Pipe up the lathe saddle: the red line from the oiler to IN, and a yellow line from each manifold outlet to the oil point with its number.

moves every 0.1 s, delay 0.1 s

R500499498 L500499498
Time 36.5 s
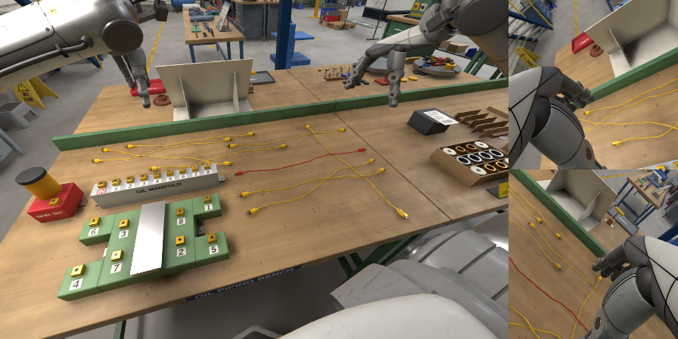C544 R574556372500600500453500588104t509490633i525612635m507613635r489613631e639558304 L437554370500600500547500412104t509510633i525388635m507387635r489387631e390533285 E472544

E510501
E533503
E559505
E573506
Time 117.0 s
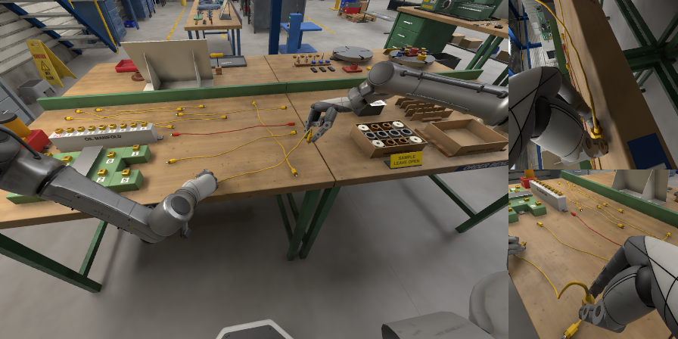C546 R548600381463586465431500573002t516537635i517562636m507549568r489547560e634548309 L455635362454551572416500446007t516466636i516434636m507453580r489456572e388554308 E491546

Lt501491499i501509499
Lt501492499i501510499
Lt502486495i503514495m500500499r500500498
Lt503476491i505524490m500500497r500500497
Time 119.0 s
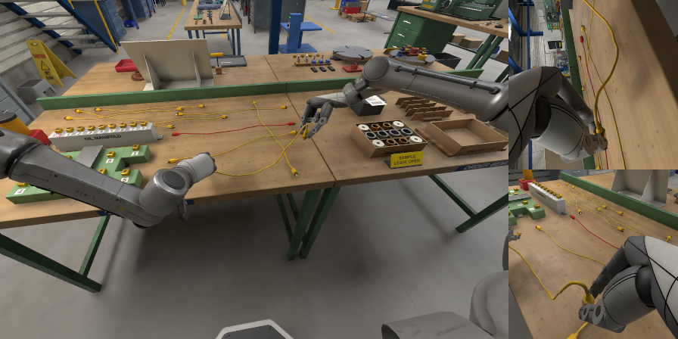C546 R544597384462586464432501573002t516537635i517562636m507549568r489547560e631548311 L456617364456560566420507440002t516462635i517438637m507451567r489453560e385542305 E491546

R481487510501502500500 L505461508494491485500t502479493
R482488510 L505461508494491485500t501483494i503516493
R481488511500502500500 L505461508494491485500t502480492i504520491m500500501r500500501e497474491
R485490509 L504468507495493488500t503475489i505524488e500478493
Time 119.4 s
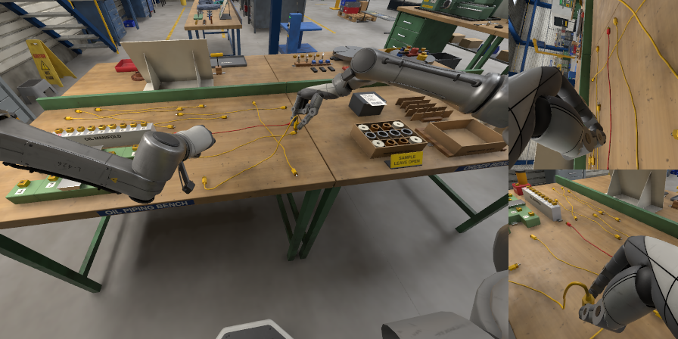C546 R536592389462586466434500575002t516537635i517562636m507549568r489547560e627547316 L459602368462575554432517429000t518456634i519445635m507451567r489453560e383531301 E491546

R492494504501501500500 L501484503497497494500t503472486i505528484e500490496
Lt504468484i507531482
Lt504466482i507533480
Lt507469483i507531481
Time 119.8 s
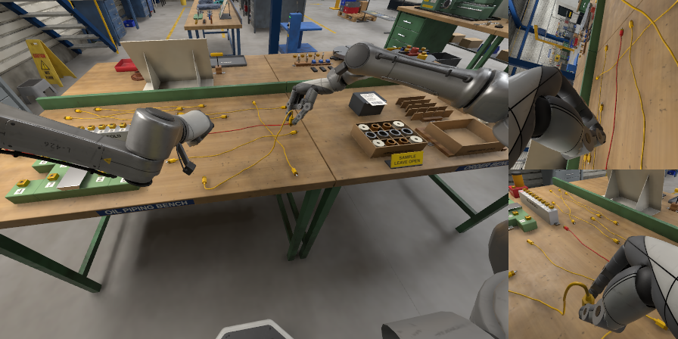C546 R533590391461586467435500576002t516537635i517562636m507549568r489547560e624547319 L460595369467580549437520425000t518455634i518446635m507451568r489453560e383525299 E491546

L500502497501502501500t504483491i504516491m500500502r500501503
L500505496502504503500t499506498i500493499m500502507r500501506
L499509495503507504500t497519500i498479501r500503509
L499513493504510505500t497519501i498479502m500501504r500502508
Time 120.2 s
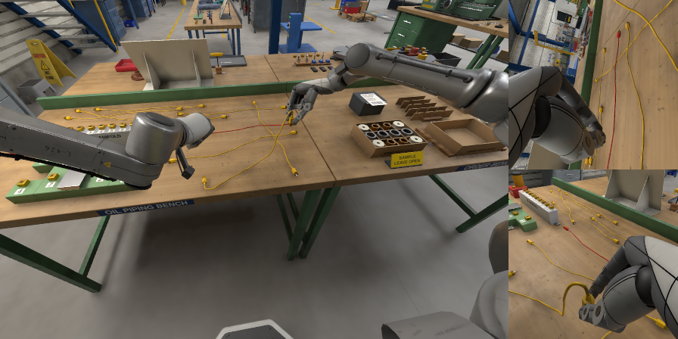C546 R533590391461586467435500576002t516537635i517562636m507549568r489547560e624547319 L460597368466578552433519428000t517458632i518442633m507452573r489455565e382526299 E491546

L499515491505512507500t498513502m500500502
L499517490506513508500t499504501m500500502
L499518491506514508500t500500501m500500502
L499520491506515508500t500499500m500500502e492515496
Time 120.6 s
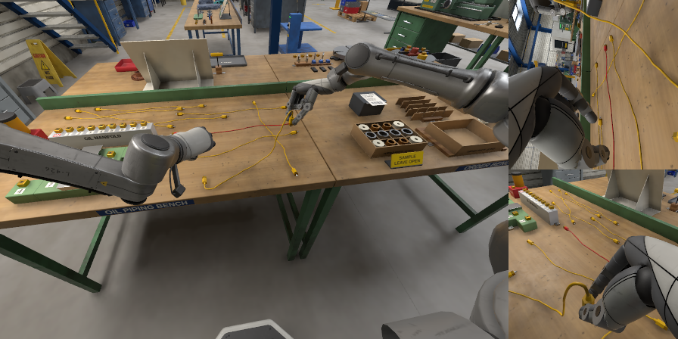C546 R533590391461586467435500576002t516537635i517562636m507549568r489547560e624547319 L460604365469570564419516443020t515474634i516424636m507453576r489456572e379532298 E491546

L498520490506515509500t500499500m500500502
L498519490506515509500t500499500m500500502
L498518491506514508500m500500502
L498518492506513507500m500500502
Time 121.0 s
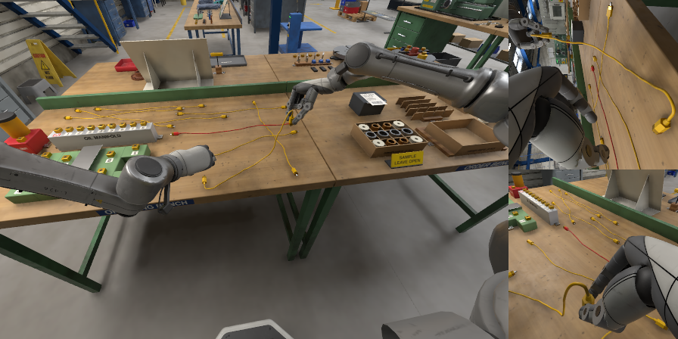C546 R533590391461586467435500576002t516537635i517562636m507549568r489547560e624547319 L460611362476560576407509464019t515473634i516423636m507453578r489456572e375538296 E491546

L499516492505512507500
L499513493504510506500
L499508495502507504500t500499500
L499505497501504502500
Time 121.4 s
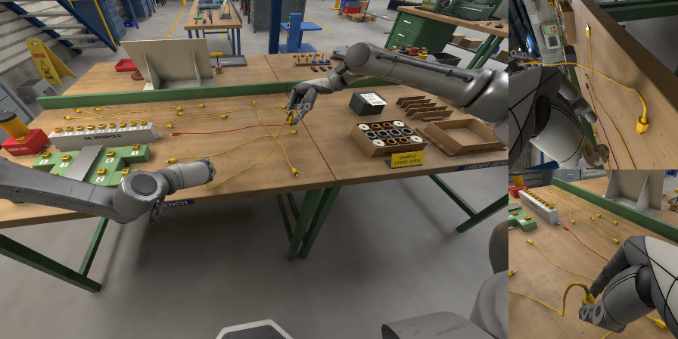C546 R533590391461586467435500576002t516537635i517562636m507549568r489547560e624546319 L460618360483552584402501480019t515473634i516423636m507453580r489456572e373544294 E491546

L500502498501502501500e500500501
hold
hold
hold
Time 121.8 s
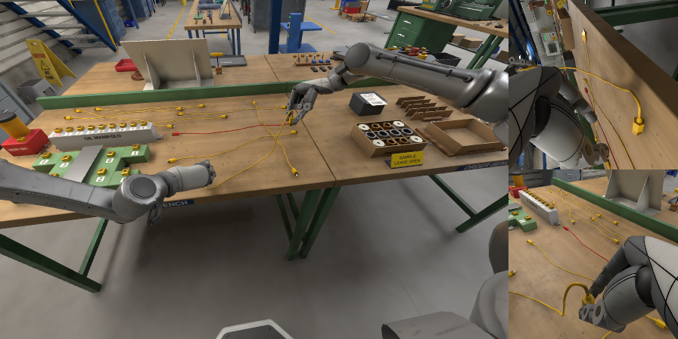C546 R533590391461586467435500576002t516537635i517562636m507549568r489547560e624547319 L460619360485551585402500483018t515472634i516423636m507453580r489456572e372545293 E491546

hold
L499510501t500499500
L499522503t500501500i500499500
L499530503t501493499i501506499m500500499r500500499e505525506
L499530502t500499500i500500501m499500500r500500499e504524504
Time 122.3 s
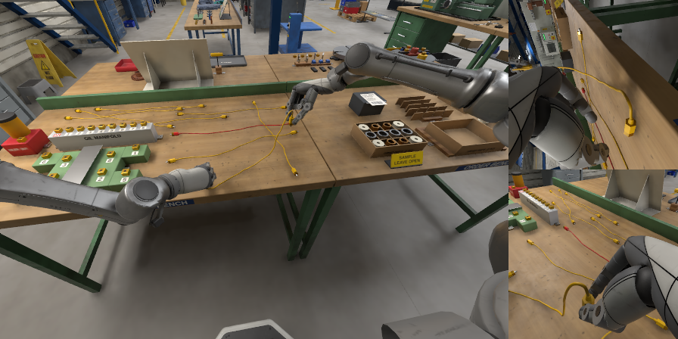C546 R533590391461586467435500576002t516537635i517562636m507549568r489547560e624547319 L460624361485551584402500482018t515472634i516423636m507453580r489456572e373549294 E491546

L499523500t500499500i499502500r500501500e504521503
L499514499t501493499i500507499m500500499r500500499e503513502
L500506498t500501501i500501500m500500501r500500501
L500502498t501496499i501505499m500499500r500499500
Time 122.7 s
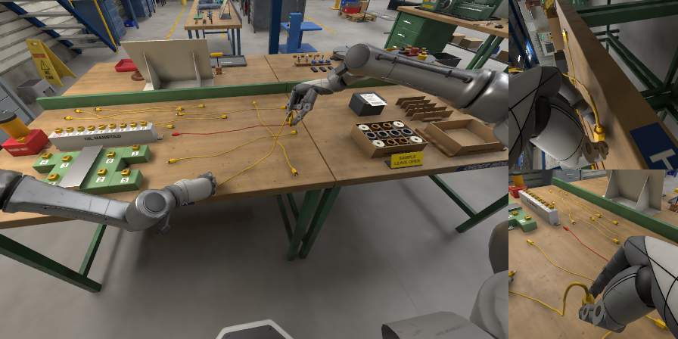C546 R533591391461586467435500576002t516537635i517562636m507549568r489547560e624547319 L460635361485551585402500482012t516468634i516427636m506453579r489457571e374557295 E491546

Lt499504501i499498501m500500501r500500501
hold
Lt500502501i500499501
Lt501496500i501504500
Lt501495500i501507500
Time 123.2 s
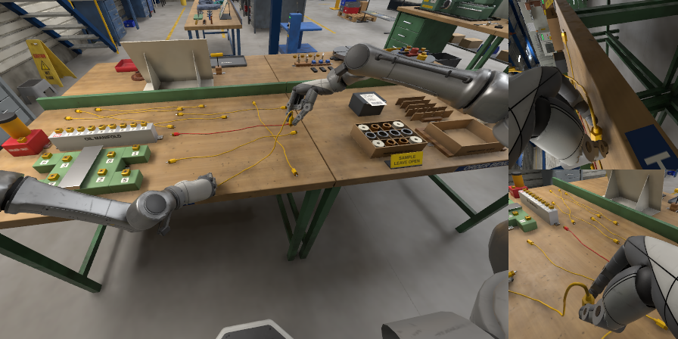C546 R533591391461586467435500576002t516537635i517562636m507549568r489547560e624547319 L460635361485551585402500482012t515468634i516427636m507453580r489457572e374558295 E491546

Lt501495500i501509499
Lt501495500i501509499
Lt501495500i501508499
Lt501494500i501507500
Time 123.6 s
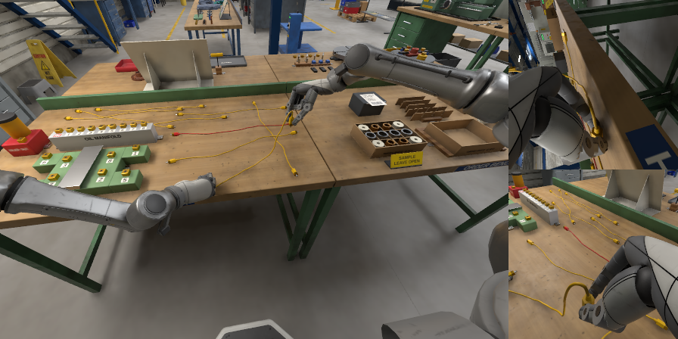C546 R533591391461586467435500576002t516537635i517562636m507549568r489547560e624547319 L460635361485551585402500482004t516464635i517435636m507453580r489457572e374558295 E491546

Lt501497499i501504499
Lt501487495i502513495m500500499r500500498
Lt502477491i504523490m500500496r500500497
Lt504471487i506529486r500500497
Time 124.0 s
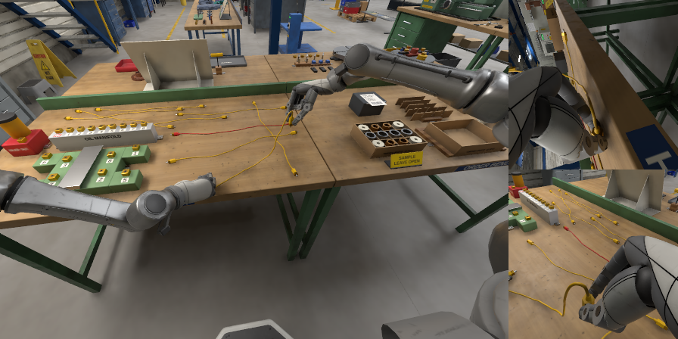C546 R533591391461586467435500576002t516537635i517562636m507549568r489547560e624547319 L460635361485551585402500482001t516462634i517437636m507453579r489457570e374558295 E491546

Lt503472488m500500496r500500497
Lt503472488m500500497r500500497
Lt503472488m500500497r500500497
Lt503472488m500500497r500500497
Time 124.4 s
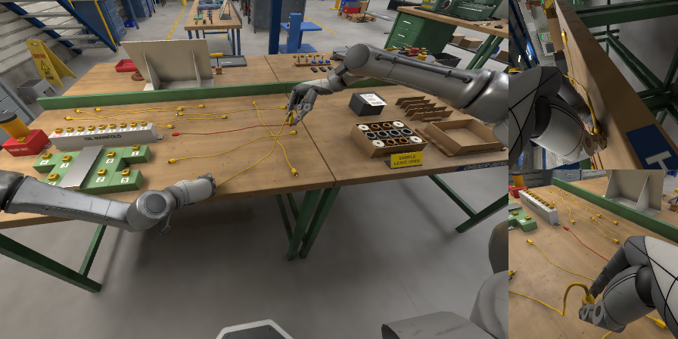C546 R533591391461586467435500576002t516537635i517562636m507549568r489547560e624547319 L460635361485551585402500482000t517461634i517438636m507453575r489457566e374558295 E491546

Lt504468485i507533483m500500497r500499497
L499498499t504465483i507536481m500500497r500499497
L499495499t504464482i507537480m500500497r500499497
R499499499 L500487499t504467484i507534482m500500497r500499498
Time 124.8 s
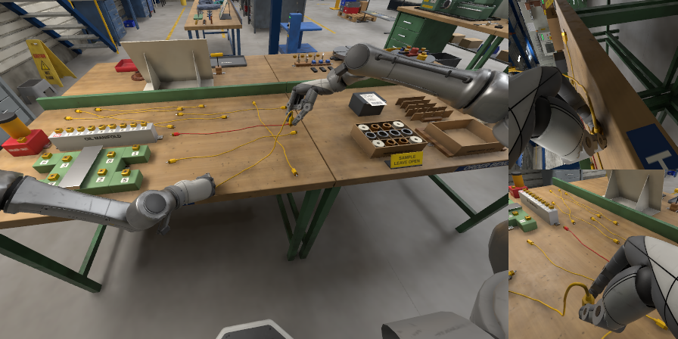C546 R533591391461586467435500576002t516537635i517562636m507549568r489547560e624547319 L459634361485551585402500482000t517461634i517438636m507453571r489456562e374557295 E491546

R498498499 L500479499499499499500t503475490i505527488m500499497r500499498
R496497500 L500472500498497497500t501483494i503519492r500499498
R494496501 L500468501497495495500t501483495i503519493m500499498r500498499e498477498
R490496502 L501466502495493492500t501483494m500499499e500477498
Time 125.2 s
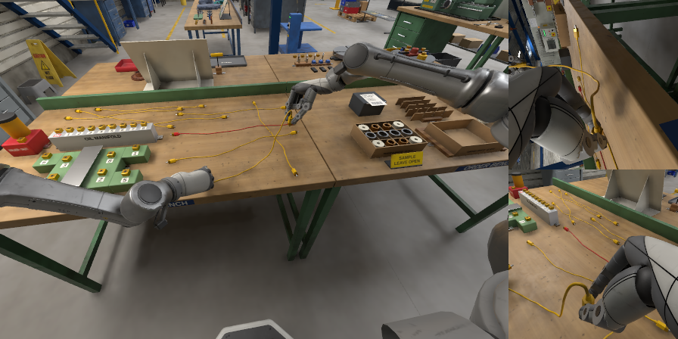C546 R532590391461586467435500576002t516537635i517562636m507549568r489547560e623547319 L460625361484554583402503480001t517462634i517437636m507452568r489454560e373552294 E491546

R488495503 L500466503493491489500t501482494e499478496
R487494504500501500500 L500467503493490488500t502482494m500500501
R486494504 L500468503493490488500t502482494
R486494503 L500469503493489488500t502482494
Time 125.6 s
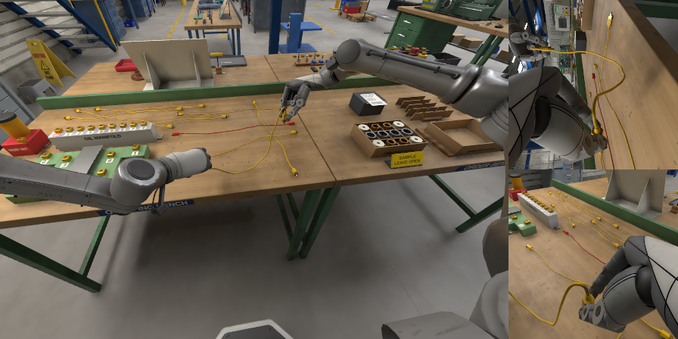C546 R527588393461586467435500576002t516537635i517562636m507549568r489547560e620546322 L460611363483564575407515466001t516462634i517438636m507451567r489453560e372541292 E491546

R486494503500501500500 L500467504493489488500t502482494
R485494504 L500466504492489488500t502482494e503476496
R485493504501501500500 L500466504492489488500t502482494e504474496
R486493504 L500467504492489487500t502482494e501477494
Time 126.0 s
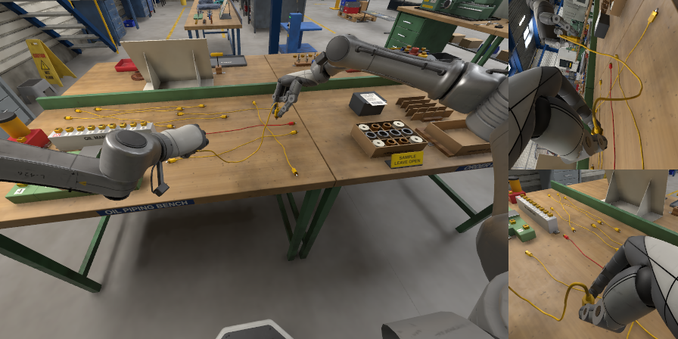C546 R521586395461586467436500577002t516537635i517562636m507549568r489547560e616546325 L460598364484576563418526449001t516462634i517438636m507451568r489453560e372532290 E491546

R486494504 L500467503492489487500t502482494
R486494504500501500500 L500466503493489488500t502482494
R485493504 L499466504493489488500t502482494
R486494504 L500467504492489488500t502482494
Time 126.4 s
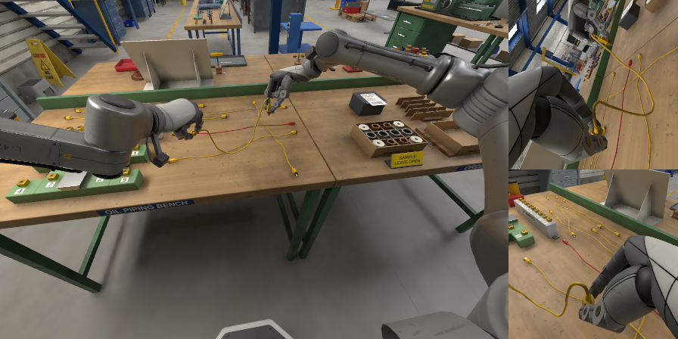C546 R515583398460586467437500577002t516537635i517562636m507549568r489547560e611545328 L460584366490585551434533433001t516462634i517438636m507451568r489453560e372522286 E491546

R485494503500501500500 L499467504492489488500t502482494e505476493
R486494504 L499467504492489488500t501482494e505476492
R486493504501501500500 L499467503493489488500t501482494e505479492
R486494503 L499468503493489488500t501482494
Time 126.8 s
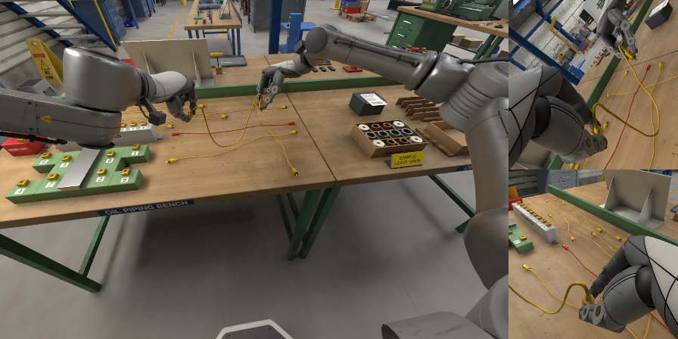C546 R508581400460586468437500578002t516537635i517562636m507549568r489547560e606544331 L460571368500592539453534419001t516462634i517438636m507451568r489453560e374512282 E491546

R487494503 L499469503493490488500t501482494
R486494504 L499469503493490488500t501482494
R486494504500501500500 L499468504492489488500t501482494
R486493504 L499468504492489488500t501482494e509479494
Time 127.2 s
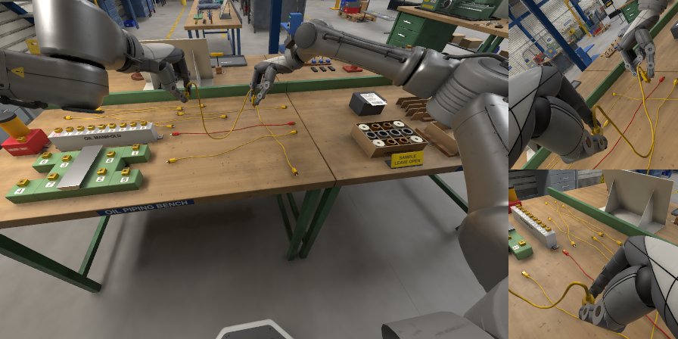C546 R502579402460586468438500578002t516537635i517562636m507549568r489547560e601543334 L460557369512595530473532409001t516462635i517438636m507451568r489453560e375504278 E491546

R486493504 L500468503492489488500t501482494
R487494503501501500500 L500470502493490489500t501482494
R489495502 L499475502494491491500t501482494
R492496501 L499481501496494494500t501482494
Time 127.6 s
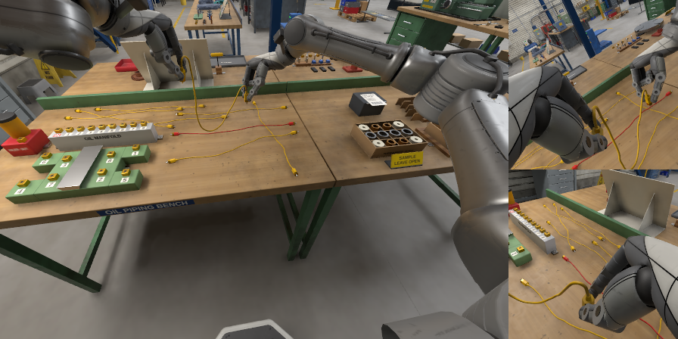C546 R497577404460586469439500579002t516537635i517562636m507549568r489547560e595543336 L460545371525594521492524403001t516462635i517438636m507451568r489453560e378497275 E491546

R495497501 L500488500498496496500t501482494
R498498500 L500494500499498498500t501482494
Lt501482494
Lt501482494
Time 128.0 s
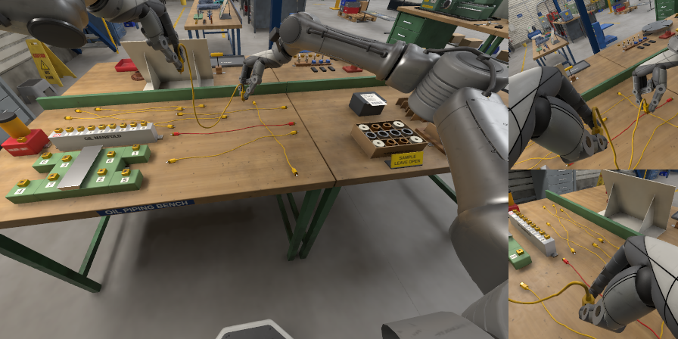C546 R495576405460586469439500579002t516537635i517562636m507549568r489547560e593542337 L460540371529594519498521402001t516462634i517438636m507451568r489453560e379494274 E491546

Lt501482494
Lt501482494
Lt501482494
R501499498 Lt501482494
Lt501482494
R501499499 L501500499t501482494
R501499499e497499501 Lt501482494
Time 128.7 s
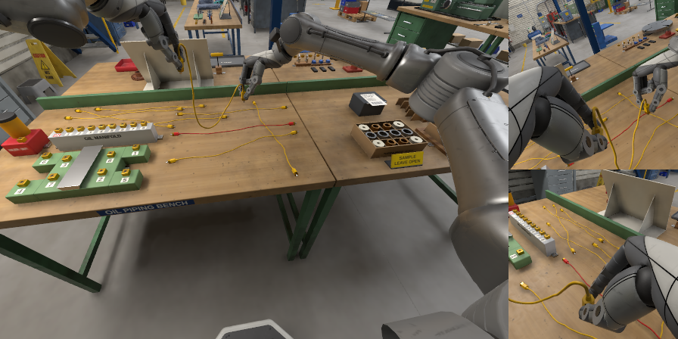C546 R495576405460586469439500579002t516537635i517562636m507549568r489547560e593542337 L460541371529594519498521402001t516462635i517438636m507451568r489453560e380494274 E491546

Re497499501 Lt501482494
L500499498t501482494
Lt501482494 B501502501
Lt501482494 B506507504
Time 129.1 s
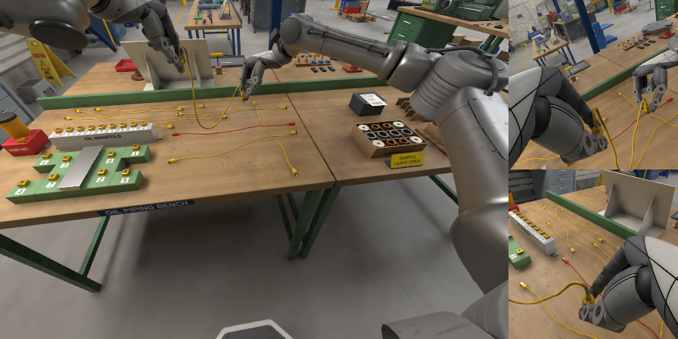C546 R495576405460586469439500579002t516537635i517562636m507549568r489547560e593542337 L460541371529594519498521402001t516462635i517438636m507451568r489453560e380495274 E491546

Lt501482494 B512515509
Lt501482494 B519523514
Lt501482494 B525531519
Lt501482494 B530537523
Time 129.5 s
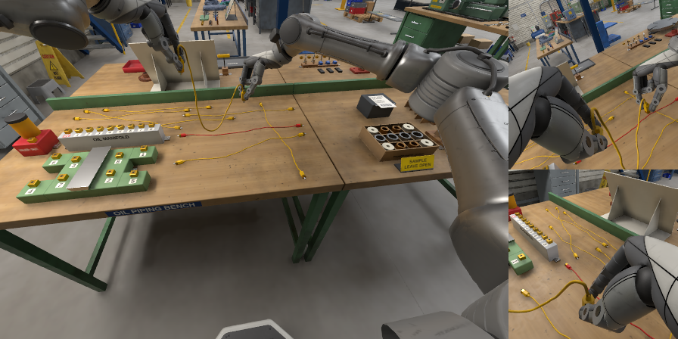C545 R494576406459586469439500579002t516537635i517562636m507549568r489547560e591542338 L460541372529594519498521402001t516462635i517438636m507451568r489453560e378495275 E491546

Lt501482494 B533542526
R500498497500500500500 Lt501482494 B536547529
Lt501482494 B539551531
Lt501482494 B541552532
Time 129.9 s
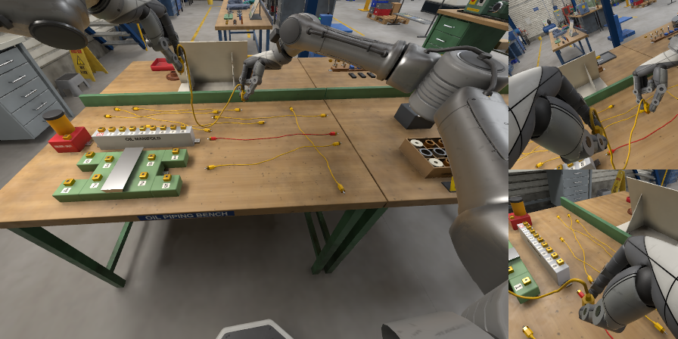C546 R495576405459586469439500579002t516537635i517562636m507549568r489547560e592542337 L460541371529594519498521402001t516462634i517438636m507451568r489453560e379495274 E491546

Lt501482494 B542553533
Lt501482494 B542553533
Lt501482494 B540552532
Lt501482494 B537548530
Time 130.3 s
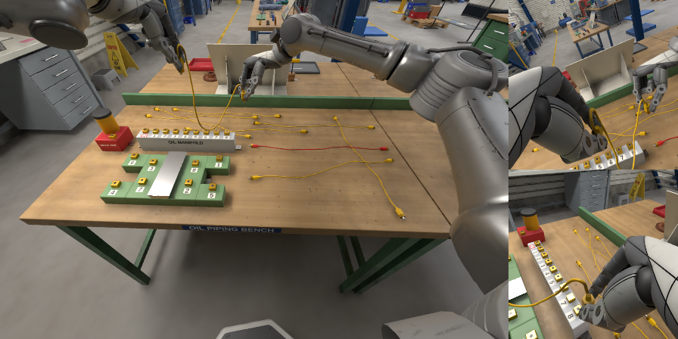C546 R495577405460586469439500579002t516537635i517562636m507549568r489547560e593542337 L460541371529594519498521402001t516462634i517438636m507451568r489453560e380495274 E491546

L501498497500500500500t501482494 B534544527
L502498497t501482494 B530539524
Lt501482494 B526533520
Lt501482494 B521525516
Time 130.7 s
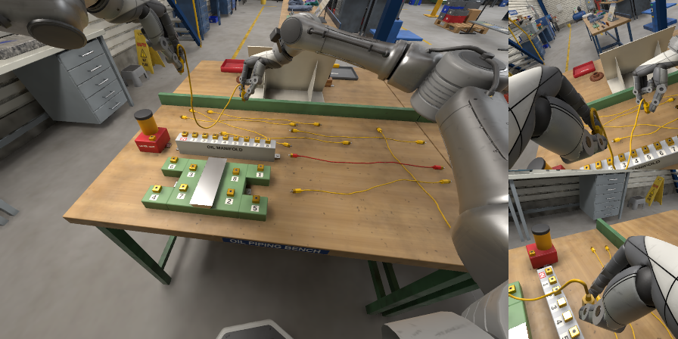C546 R495576405460586469439500579002t516537635i517562636m507549568r489547560e594542337 L460541371530594519498520402001t516462634i517438636m507451568r489453560e380494274 E491546

Lt501482494 B514517511
Lt501482494 B508510506
Lt501482494
Lt501482494
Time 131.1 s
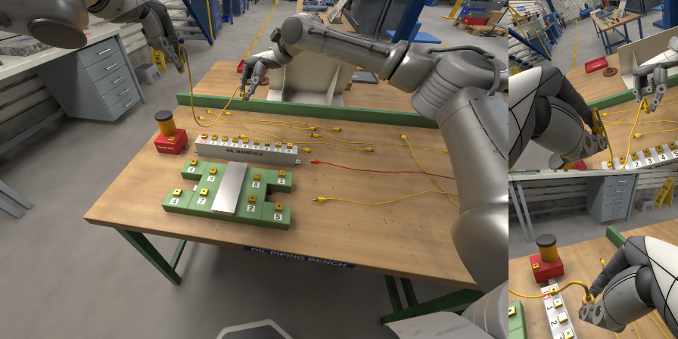C546 R496577404460586469439500579002t516537635i517562636m507549568r489547560e595542336 L461541371530594519498520402001t516462634i517438636m507451568r489453560e381494273 E491546

R501499499 Lt501482494
Lt501482494
Lt501482494
Lt501482494
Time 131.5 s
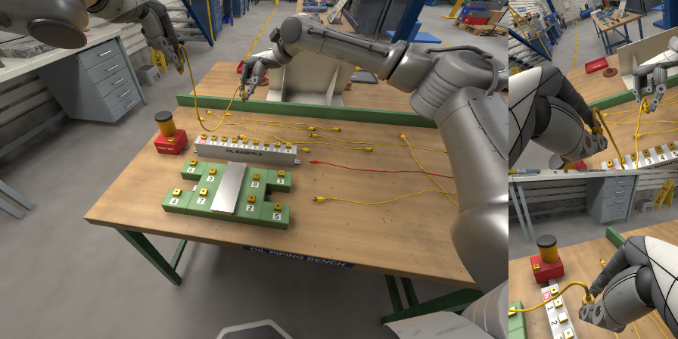C546 R495576405459586469439500579002t516537635i517562636m507549568r489547560e593542337 L460541371529594519498521402001t516462635i517438636m507451568r489453560e379495274 E491546

Lt501482494
Lt501482494
Lt501482494
Lt501482494
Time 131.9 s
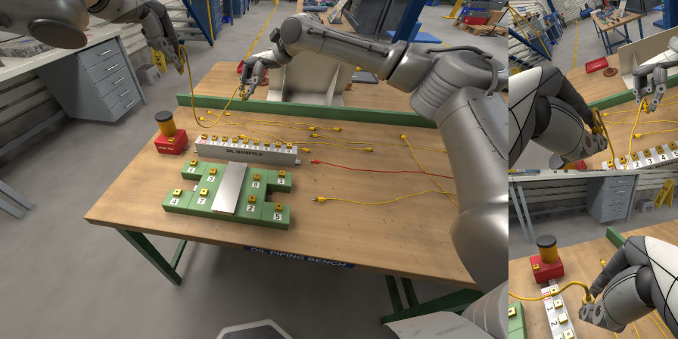C546 R495576405460586469439500579002t516537635i517562636m507549568r489547560e593542337 L460541371529594519498520402001t516462634i517438636m507451568r489453560e379495274 E491546

Lt501482494
Lt501482494
R500501498 L500499498500499499500t501482494
R500505498 L500499498499498498500t501482494
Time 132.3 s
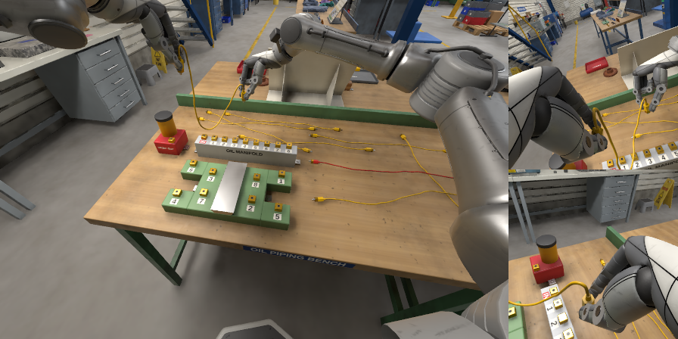C546 R495576405460586469439500579002t516537635i517562636m507549568r489547560e593542337 L460541371529594519498520402001t516462634i517438636m507451568r489453560e380495274 E491546

R499512498 L499500498497497496500t501482494
R498519498500501500500 L498500498496495494500t501482494
R497526498 L496500498495492492500t501482494
R497532497500501501500 L496501498493490490500t501482494
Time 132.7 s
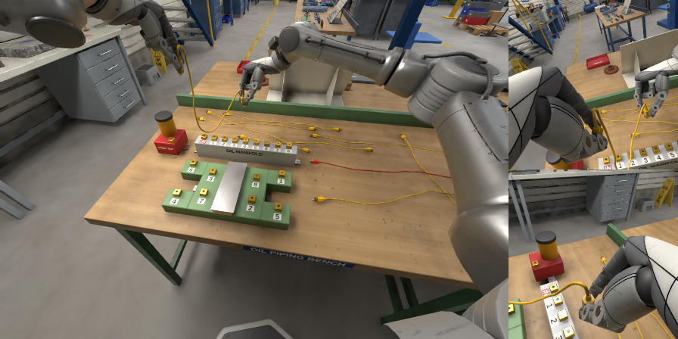C546 R494582405459586469440500580002t516537635i517562636m507549568r489547560e593544337 L460541371534593517504517401001t516462634i517438636m507451568r489453560e379495274 E491546

R497534497500502501500 L496501497493490489500t501482494
R497531497e498514501 L496500497494491490500t501482494
R497524497 L497500497495493492500t501482494
R498515498 L498500498496495495500t501482494
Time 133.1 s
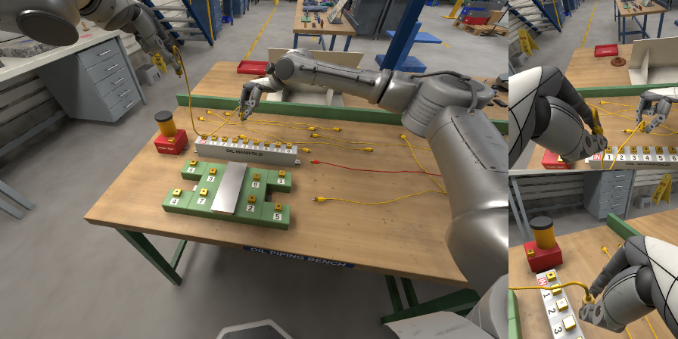C546 R493596404458585469441500581002t516537635i517562636m507549568r489547560e593552337 L458542370546588514520505402001t516462634i517438636m507451568r489453560e377496273 E491546

R500509498501501500500 L499500498498497497500t501482494
Lt501482494
Lt501482494
Lt501482494
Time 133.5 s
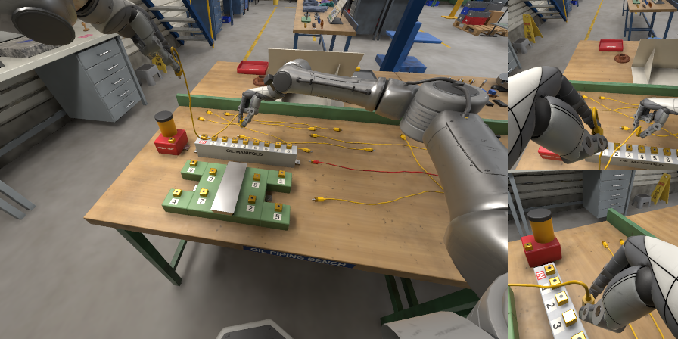C546 R492601404458586470442500581002t516537635i517562636m507549568r489547560e594554337 L458542370550586513525500403001t516462634i517438636m507451568r489453560e377496272 E491546

Lt501482494
R497502497 Lt501482494
R490508493 Lt501482494
R485512490 Lt501482494
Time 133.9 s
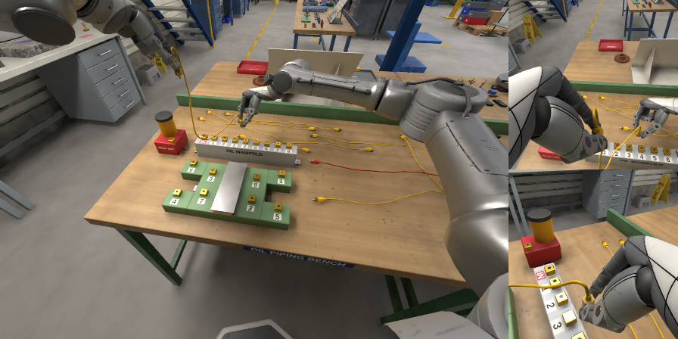C546 R492601404458586470442499581002t516537635i517562636m507549568r489547560e594554337 L458542370550586513525500403001t516462634i517438636m507451568r489453560e377496273 E491546

R484513489500500501500 Lt501482494
R488511491 Lt501482494
R495508494 Lt501482494
R499506498 Lt501482494
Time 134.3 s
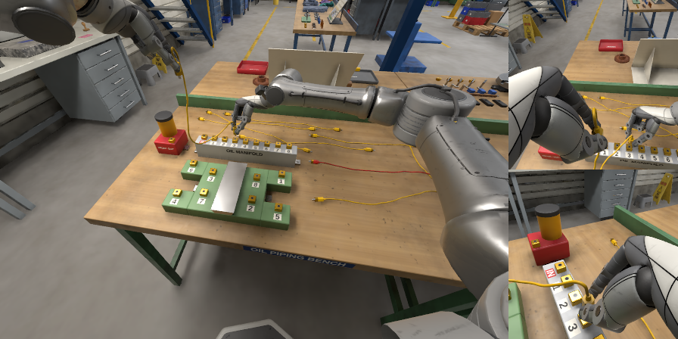C546 R486607400457585470442499581002t516537635i517562636m507549568r489547560e591557338 L458542370550586513525500403001t516462634i517438636m507451568r489453560e377496273 E491546

R500506499 Lt501482494
R501505499 Lt501482494
R501504498 Lt501482494
R500503498t504523492i503481493 Lt501482494
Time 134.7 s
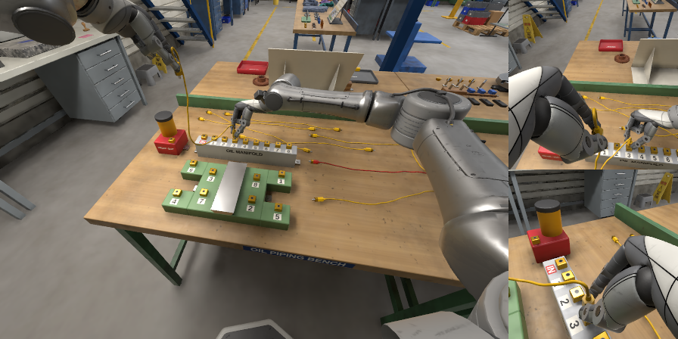C546 R485610400457585470442499581002t516537635i517562636m507549568r489547560e591559338 L458542370550586513525500403001t516462634i517438636m507451568r489453560e377496273 E491546

Rt504526490i504477491 Lt501482494
Rt505530487i505474488 Lt501482494
Rt505532485i505469485 Lt501482494
R500502499t506535483i504465481 Lt501482494
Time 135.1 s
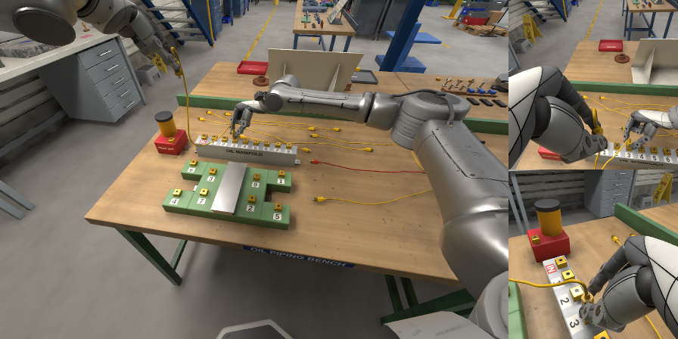C546 R485610400457585470442499581001t517539634i520563636m507549568r489547560e591559338 L458542370550586513525500403001t516462634i517438636m507451568r489453560e377497273 E491546

Rt506537481i507462479 Lt501482494
Rt506537481 Lt501482494
Rt506537481i508463480 Lt501482494
Rt506537481 Lt501482494
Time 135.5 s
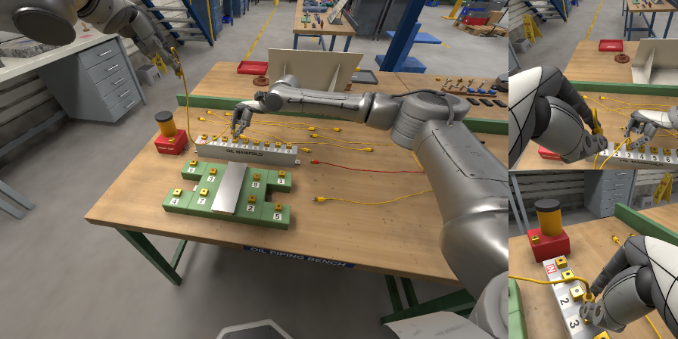C546 R485610400457585470442499581000t517539634i517563636m507549568r489547560e591559338 L458542370550586513525500403001t516462634i517438636m507451568r489453560e377497273 E491546

R501502498500500502500t506537481 Lt501482494
R502502498502500504500t506537481 Lt501482494
R503504498503500504500t506537481 Lt501482494
R502506498t506537481 Lt501482494
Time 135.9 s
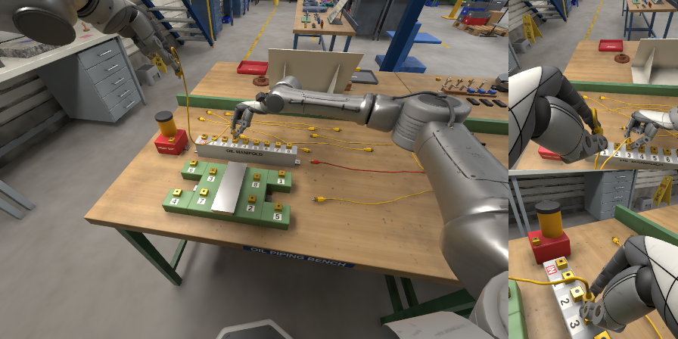C546 R486610400454584471442496581000t517540634i517563636m507549568r489547560e592560338 L458542370550586513525500403001t516462634i517438636m507451568r489453560e377497273 E491546

R501507498t506537482 Lt501482494
R500509499t506537482 Lt501482494
R500511499t506537482 Lt501482494
R501512499t506537482 Lt501482494
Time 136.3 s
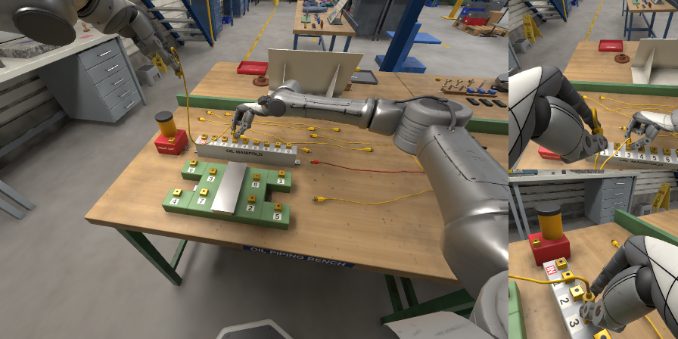C546 R486611400452584473442493581000t517540634i517563636m507549568r489547560e593562338 L458542370550586513525500403001t516462634i517438636m507451568r489453560e377497273 E491546

R500510499t506537482 Lt501482494
Rt506537482 Lt501482494
Rt505537481i508462479 Lt501482494
Rt505537481 Lt501482494
Rt505537481 Lt501482494
R500507499t505537481 Lt501482494
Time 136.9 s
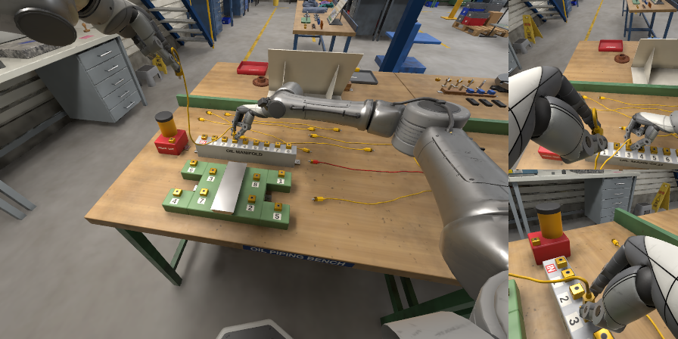C545 R486612400452584473442493581000t517539634i517563636m507549568r489547560e593563338 L458542370550586513525500403001t516462634i517438636m507451568r489453560e377497274 E491546

R500504499t505537481e498497501 Lt501482494
R500502499t505537482e498497501 Lt501482494
R500501499t504535483i507464481 Lt501482494
Rt502518494i503481493 Lt501482494
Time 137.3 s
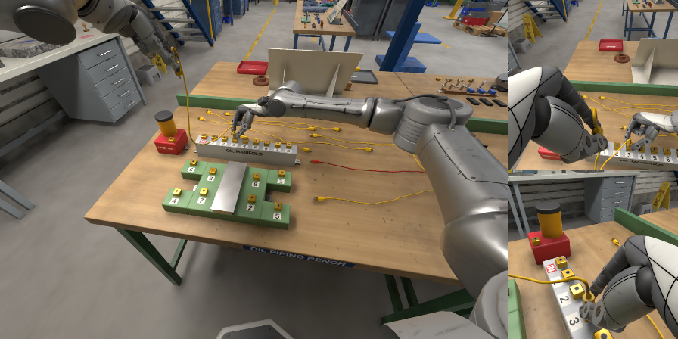C546 R486612400453584473442494581000t517539634i517562636m507549568r489547560e593561338 L458542370550586513525500403001t516462634i517438636m507451568r489453560e377497273 E491546

Rt500501500i500501500 Lt501482494
R500502499t500499500 Lt501482494
Lt501482494
Rt500500499i500500499 Lt501482494
Rt500500499i500501499 Lt501482494
